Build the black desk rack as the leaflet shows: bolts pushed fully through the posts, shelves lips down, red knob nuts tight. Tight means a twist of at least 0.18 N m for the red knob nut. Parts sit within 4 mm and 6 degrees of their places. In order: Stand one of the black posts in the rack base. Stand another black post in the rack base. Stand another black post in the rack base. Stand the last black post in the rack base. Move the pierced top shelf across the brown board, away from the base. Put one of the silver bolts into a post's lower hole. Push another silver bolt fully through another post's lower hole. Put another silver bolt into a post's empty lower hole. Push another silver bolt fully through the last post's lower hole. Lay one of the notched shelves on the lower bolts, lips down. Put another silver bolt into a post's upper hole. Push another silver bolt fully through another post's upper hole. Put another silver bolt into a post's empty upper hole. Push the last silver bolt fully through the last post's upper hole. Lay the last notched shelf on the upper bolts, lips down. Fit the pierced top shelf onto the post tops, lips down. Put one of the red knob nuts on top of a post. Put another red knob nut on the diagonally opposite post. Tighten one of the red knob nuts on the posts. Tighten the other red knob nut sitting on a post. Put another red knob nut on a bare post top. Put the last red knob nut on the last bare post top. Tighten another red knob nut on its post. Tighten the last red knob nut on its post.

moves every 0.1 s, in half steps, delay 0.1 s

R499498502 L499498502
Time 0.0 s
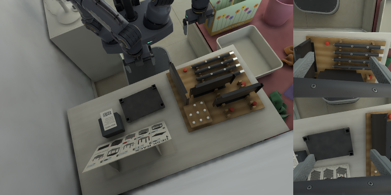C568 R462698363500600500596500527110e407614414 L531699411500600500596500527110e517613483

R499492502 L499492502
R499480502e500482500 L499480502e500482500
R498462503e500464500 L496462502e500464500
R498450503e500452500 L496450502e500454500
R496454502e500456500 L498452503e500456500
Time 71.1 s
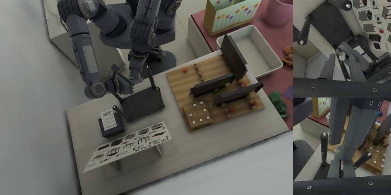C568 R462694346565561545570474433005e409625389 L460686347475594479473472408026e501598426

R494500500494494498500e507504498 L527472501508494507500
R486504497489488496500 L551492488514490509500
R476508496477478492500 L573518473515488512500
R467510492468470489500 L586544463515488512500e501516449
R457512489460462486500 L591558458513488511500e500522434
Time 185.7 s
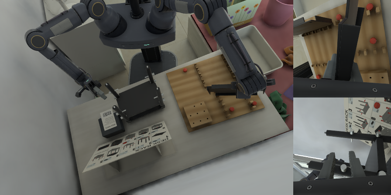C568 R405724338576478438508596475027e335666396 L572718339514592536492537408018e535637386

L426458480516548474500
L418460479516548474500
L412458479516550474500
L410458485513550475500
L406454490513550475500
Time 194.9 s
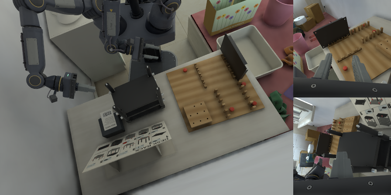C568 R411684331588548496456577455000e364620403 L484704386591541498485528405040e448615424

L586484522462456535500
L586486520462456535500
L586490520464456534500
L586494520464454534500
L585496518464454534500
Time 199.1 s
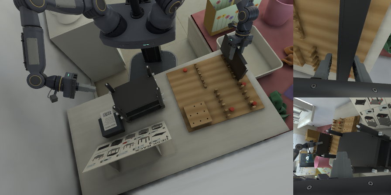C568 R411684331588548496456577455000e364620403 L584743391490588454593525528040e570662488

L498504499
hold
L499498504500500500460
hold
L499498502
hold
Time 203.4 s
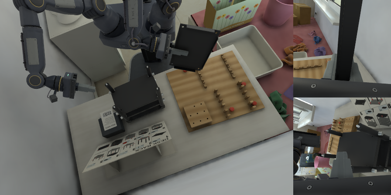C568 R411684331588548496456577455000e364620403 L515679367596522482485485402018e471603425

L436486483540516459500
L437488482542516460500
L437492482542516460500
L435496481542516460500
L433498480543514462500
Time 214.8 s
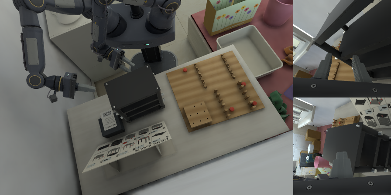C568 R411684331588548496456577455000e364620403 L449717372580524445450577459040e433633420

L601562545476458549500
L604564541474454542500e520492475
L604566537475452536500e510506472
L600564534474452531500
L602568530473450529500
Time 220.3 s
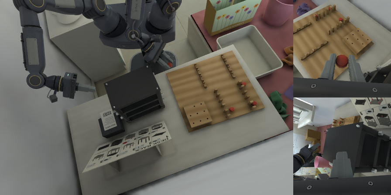C568 R411684331588548496456577455000e364620403 L494700363561569462449498414024e481599429

L399444426494554494500
L396456429494556494500
L389472431493558495500
L386482432495558496500
L384496433499558497500
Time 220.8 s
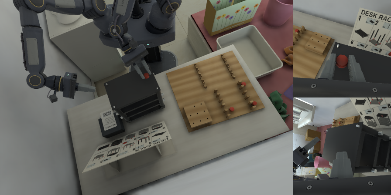C568 R411684331588548496456577455000e364620403 L467688344538564433414498449024e480599431

L383506435500558500500
L384516439500556500500
L392520446500552500500
L408522454500544500500e467522463
L430520464502536501500e474520467
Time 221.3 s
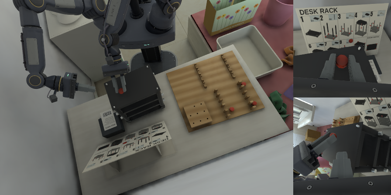C568 R411684331588548496456577455000e364620403 L437691328504564423400500495024e473603422

L462512482502520501500e486512480
Le497506490
hold
hold
L504500501
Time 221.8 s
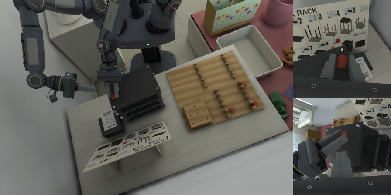C568 R411684331588548496456577455000e364620403 L430693324494564424400500507024e470606418

hold
L502500488
L499500466
L498506453
L498510453
L497514467
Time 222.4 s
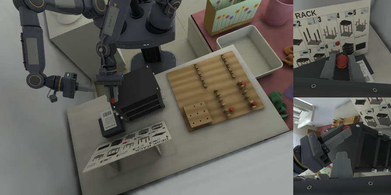C568 R411684331588548496456577455000e364620403 L429694318495565424400500507024e469608413

L498514487
L501514498
L502512505498502499500
L503510503
hold
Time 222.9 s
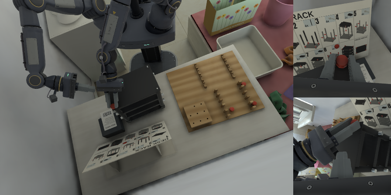C568 R411684331588548496456577454000e364620403 L429698314494564424400500508024e466611410

hold
L504504501500500500512
hold
hold
hold
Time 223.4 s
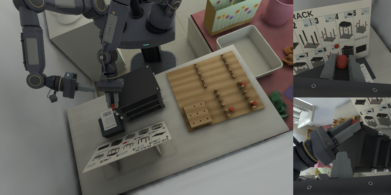C568 R411684331588548496456577455000e364620403 L429698313494564423400500508024e465611410

hold
L501498503
R503498503497498501540 L502494505
R506498502485488501500 L503484510
R508498501470474502500 L509474516501496503504
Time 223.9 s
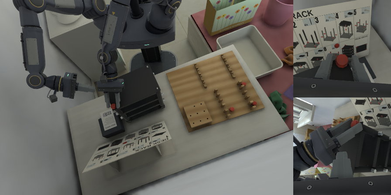C568 R411684331588548496456576453000e364620403 L429698314494564423400500508036e465612410

R511498500453462502500 L525462524504488508500
R513498500442454503500 L548456526507478511500
R513500498437448503500 L577462521509466516500
R513500498435444504500 L603476514512456521500
R514502497435444502500 L620496503515452524500
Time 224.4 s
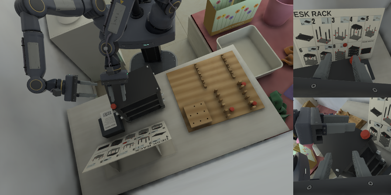C568 R413684331586551507482543411040e363623399 L440689319502568426401491489040e475606414

R513500498434444502500 L627512496515450524500
R511502498436444501500 L626528492515450522500
R511500498435440502500 L627536490514450520500
R512502496438440501500 L622542491514452520500
R511500498439440499500 L617546493514452520500
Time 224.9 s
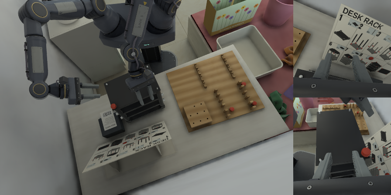C568 R416685329578560518532487406040e364628394 L473695317517578440420476446040e489604411

R509502499441438500500 L616550497514452520500
R510500497441434500500 L616554501514452520500
R510502495443434499500 L615556505512452519500
R510502495443434499500 L614556507512450519500
R510500497445432499500 L614558509512448519500
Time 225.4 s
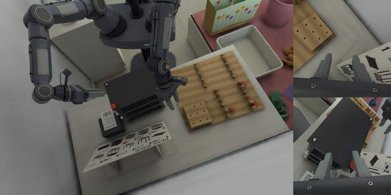C568 R418686328566571525573448456040e368631390 L502709316524589460456473415040e499609402

R508500496448430498500 L610560512513450517500e537536456
R508500494450428497500 L610562514513450517500
R508502494454430498500 L603558514510452519500
R508502494454426498500 L609562516508448518500
R508500494456424497500 L607562517508450518500
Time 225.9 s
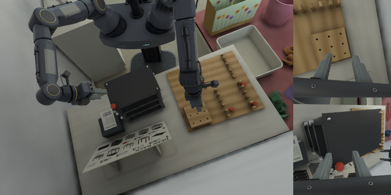C568 R420686326550582527576443532040e373632387 L531725319521596481502480402040e511618392

R506500494456422497500 L607564517508450518500
R506500494458422498500 L605564516507452517500
R506500494463422497500 L599564514505452515500
R507502492465422498500 L596566515505454515500
R507502492467420499500 L595570515505456517500
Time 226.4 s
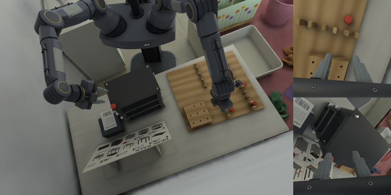C568 R422687323534591525530464588040e378633384 L558742322512599495547490412040e527634384

R507500492468418499500 L588570515503458516500
R507502492470418500500 L573560511502464513500
R507502492473418499500 L552546510501474509500
R505502491475416499500 L530524506501484504500
R505502491477416500500 L509506503
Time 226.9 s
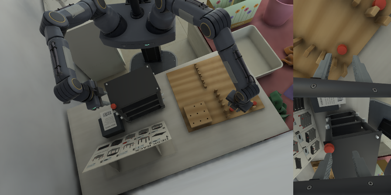C568 R425687320518597519461490591040e384634383 L577758325500600500572500431040e542654381

R507502492478416501500
R507502492478414501500
R507504492480414501500 L499498502
R506504489482414502500
R508504490484416503500
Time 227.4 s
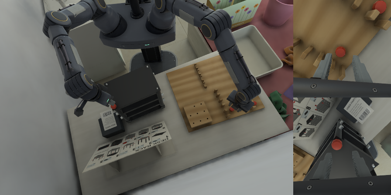C568 R427689318506599509408502539040e387634382 L578758325500600500573500432040e542656381

R506504489486422503500
R505504493488432504500e499508496
R504502495490448503500
R501502498496470501500
R499500502
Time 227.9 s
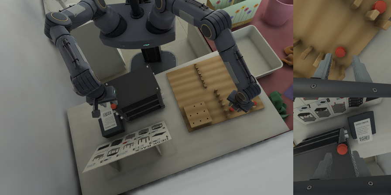C568 R429690315500600500402500481040e388635382 L578758325500600500573500432040e542656381

hold
hold
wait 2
R496498505 L495494502
hold
hold
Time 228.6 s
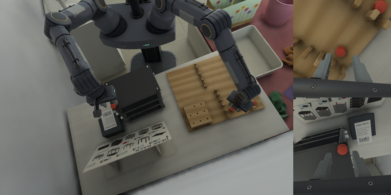C568 R429690315500600500402500479040e387635382 L577758325500600500573500432040e542656381

hold
L497516503
L494534504
L494544504
L497542501
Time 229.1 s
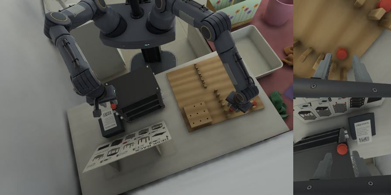C568 R429690315500600500402500479040e387635382 L577763325500600500573500432040e542658380

R497500503 L499534502
L499522504
L499508502
hold
hold
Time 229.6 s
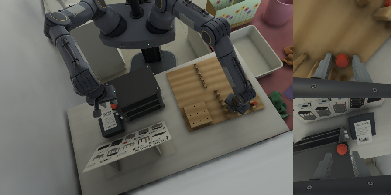C568 R429690315500600500402500479040e387635382 L577770325500600500573500432040e543664379

L497496501500500500460
hold
hold
hold
hold
hold
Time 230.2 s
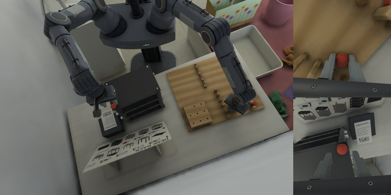C568 R429690315500600500402500479040e387635382 L577769325500600500573500432024e543664379

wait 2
L499480504
L497458503
L492434504499494502500
L484420509503484503500
L471410517504466506500e475432510
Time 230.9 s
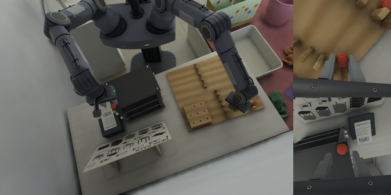C568 R429690315500600500402500479040e387635382 L576760326499600500575500434024e543658380

L454404522506452508500
L437404528507440509500
L424406534511434510500
L416414538511432510500
L411418540511432510500
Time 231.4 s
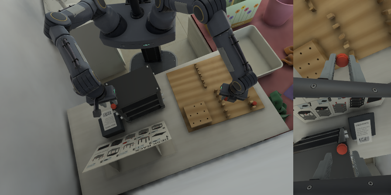C568 R429690315500600501402500479040e387635382 L562737332491600504597510476024e534637386

L406422543512430508500
L404428542511430506500
L405434540511434506500
L405436540509436503500
L408442537510438501500
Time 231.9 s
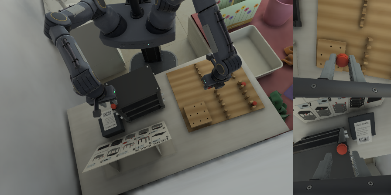C568 R429690315500600501402500479040e387635382 L538718342482598504591515538024e522617397

L413448535511440500500
L416452532509440499500
L418454532509442499500
L423460530507446498500e462470546
L427464527508448496500e464474542
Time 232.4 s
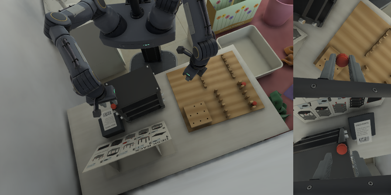C568 R429690315500600501402500479040e387635382 L516706351481598502560510580024e512605412

L427468525506448496500
L429470526506448494500
L431472526506450494500
L432474524506452494500
L432476524506450494500
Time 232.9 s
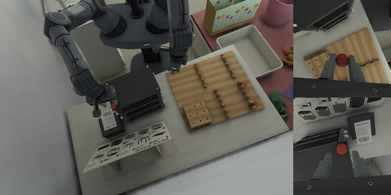C568 R429690315500600501402500479040e387635382 L498698357486599500519503598024e504599423

L432476524505448493500
L432478524503450491500
L432480524503450491500
L432480524503448491500
L434480525503448491500
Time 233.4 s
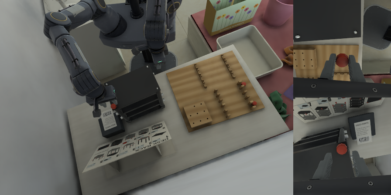C568 R429690315500600501402500479040e387635382 L480693363494600499473499596024e496597431

L443484522503456491500
L455488518503466492500
L475492510501480496500
hold
hold
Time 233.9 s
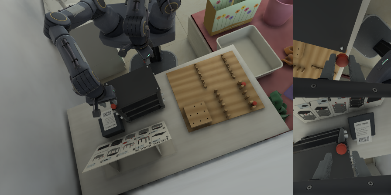C568 R428690315500600500402500479040e387635382 L468689366500600500446500584024e485597436

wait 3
L501500503
hold
L501500503
hold
hold
R501512503 L497518501
R501528503498500499494 L496536499
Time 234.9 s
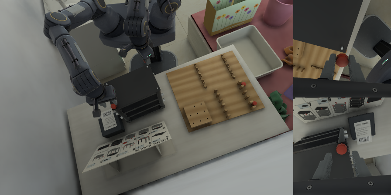C568 R428690315500600500402500479040e387635382 L469690366500600500446500584024e485597436

R500538500 L497542497
R499538502 L496534499
R501532503 L499526502
R501526503 L499518502
R499514502 L499512502
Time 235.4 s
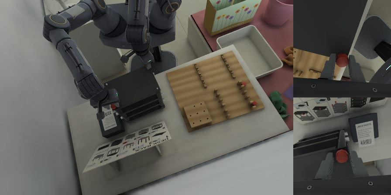C568 R429699315500600500402500479034e385637381 L468699366500600500446500584024e481599431

L499508502
L501504503
hold
R501498503
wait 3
R502498501
hold
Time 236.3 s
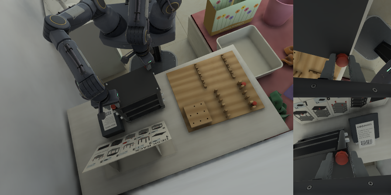C568 R429701315500600500402500479034e385637380 L468700366500600500446500584024e480599430

R504498501
hold
R501498503
hold
R499498502500500500483
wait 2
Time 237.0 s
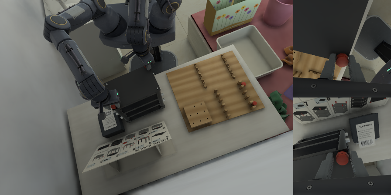C568 R429700315500600500402500479034e385637380 L468700366500600500446500584024e480599430

hold
hold
hold
R501500503500526500500 L501502503500526500500
R501500503500574500504 L501502503500574500500
R501500503500612500500 L501502503500612500500
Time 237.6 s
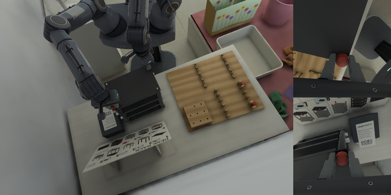C568 R429700315500600500401500485024e386637380 L468700366500600500451500587024e481599430

R501500503500622500500 L501504503500622500500
R501500503500624500500 L501504503500624500500
R501500503500626500500 L501504503500628500500
R499502502500624500500e512496502 L501504503500626500500
R500502500500628500500 L501504503500628500500
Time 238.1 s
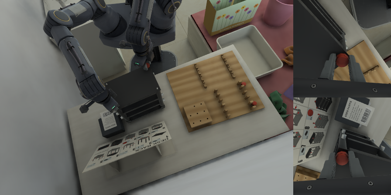C568 R429701315500600500438500578024e389633382 L468700366500600500551500586024e492598426

R499502502501626498500 L501504503500628500500e524504485
R499502502501624498500 L501504503500628500500
R499502502500626500500 L501502503500628500500
R501502503500626500500 L501502503500626500500
R501500503500628500500 L501502503500628500500
